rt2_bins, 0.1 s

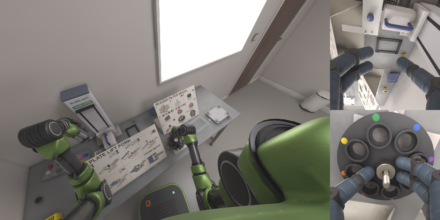R 438 -230 856, -1 -1 -100, -84 -54 1, 30, tips 0 -24 145, 12 23 146, -12 23 146. L 503 273 1148, 18 -22 -96, 93 36 9, 32, tips 0 25 146, 12 -24 147, -12 -24 147. Base. Camera 106 -25 1678, 61 -21 -77, -32 -95 0

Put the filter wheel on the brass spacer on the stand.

0 129 128 139 128 128 128 193 128 128 128 128 128 128 128 128 128 128 134 124 125 126 153 191 128 128 128 128 128 128 128 128 128 128 128 128
